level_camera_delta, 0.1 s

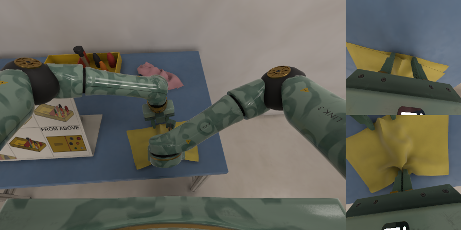R -21 568 192, -2 96 27, 100 0 6, 2. L -52 575 325, 1 100 -5, 98 0 21, 44. Base. Head 0 57. Camera 593, 0 84 54, 100 0 0

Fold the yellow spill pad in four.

R500500500500500500498 L500501499500500500500
